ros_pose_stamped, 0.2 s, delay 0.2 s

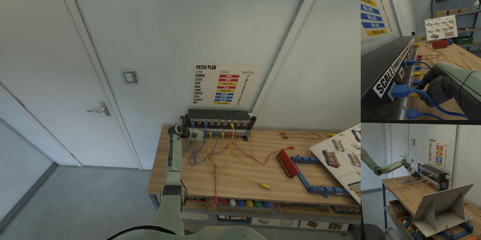R 472 -588 78, 36 -58 -74, -87 -49 -4, 0, tips 11 58 144, 27 66 151, 8 53 82, -14 49 73. Base. Head -43 41. Camera 87 -52 782, 55 -51 -66, -68 -74 0
pose: {position: {x: 0.4722, y: -0.5877, z: 0.0783}, orientation: {x: 0.801, y: -0.477, z: 0.322, w: 0.168}}
gripper: {position: 0.0000}
thumb: {thumb_x: 0.0107, thumb_y: 0.0579, thumb_z: 0.1439}
index: {index_x: 0.0273, index_y: 0.0657, index_z: 0.1510}
middle: {middle_x: 0.0081, middle_y: 0.0529, middle_z: 0.0819}
ring: {ring_x: -0.0136, ring_y: 0.0494, ring_z: 0.0725}
base: {forward: 0.0000, left: 0.0000, turn_left: 0.000}
head: {pan: -0.744, tilt: 0.722}

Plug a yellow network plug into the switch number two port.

pose: {position: {x: 0.4756, y: -0.5919, z: 0.0701}, orientation: {x: 0.803, y: -0.473, z: 0.323, w: 0.165}}
gripper: {position: 0.0004}
thumb: {thumb_x: 0.0212, thumb_y: 0.0689, thumb_z: 0.1403}
index: {index_x: 0.0254, index_y: 0.0446, index_z: 0.1423}
middle: {middle_x: 0.0081, middle_y: 0.0531, middle_z: 0.0816}
ring: {ring_x: -0.0137, ring_y: 0.0504, ring_z: 0.0714}
base: {forward: 0.0005, left: 0.0000, turn_left: 0.001}
head: {pan: -0.742, tilt: 0.722}
